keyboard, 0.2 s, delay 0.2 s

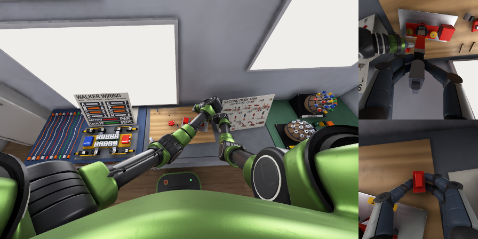R 244 943 568, -5 76 64, 100 0 8, 15, tips 0 -15 144, 12 18 146, -12 16 147. L 153 751 481, 13 94 33, -97 5 23, 13, tips 0 15 143, 12 -15 146, -12 -15 146. Base. Camera 1703, 0 87 49, 100 0 0

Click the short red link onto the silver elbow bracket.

R> x15 L> r2 z7 thumb 0 3 1 index 0 -5 1 middle 0 -5 0
